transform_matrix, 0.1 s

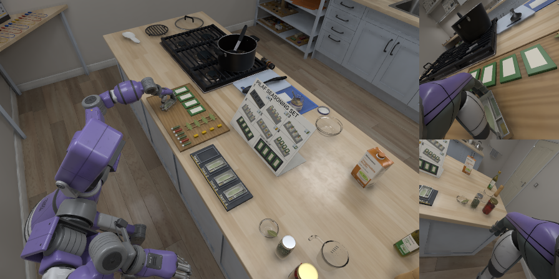R 414 -270 1170, 0 0 -100, 100 0 0, 96, tips 15 -12 123, 21 106 124, 4 106 125, -13 107 122. L 285 701 940, 0 0 -100, -58 -82 0, 91, tips 15 6 124, 21 -100 125, 4 -101 125, -13 -100 122. Base. Camera 539 -464 1953, 0 66 -75, 100 0 0
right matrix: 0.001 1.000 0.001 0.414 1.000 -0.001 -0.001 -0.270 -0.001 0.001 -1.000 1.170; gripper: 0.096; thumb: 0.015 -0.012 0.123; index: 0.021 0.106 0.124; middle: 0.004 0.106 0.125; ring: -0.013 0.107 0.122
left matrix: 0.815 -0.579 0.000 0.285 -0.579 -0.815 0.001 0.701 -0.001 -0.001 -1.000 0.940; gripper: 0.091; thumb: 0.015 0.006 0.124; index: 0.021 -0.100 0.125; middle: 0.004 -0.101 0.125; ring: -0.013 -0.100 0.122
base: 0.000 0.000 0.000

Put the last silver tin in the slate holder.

left matrix: 0.810 -0.586 0.000 0.287 -0.586 -0.810 0.001 0.698 -0.001 -0.001 -1.000 0.950; gripper: 0.076; thumb: 0.015 -0.015 0.126; index: 0.021 -0.087 0.127; middle: 0.004 -0.096 0.125; ring: -0.013 -0.097 0.122
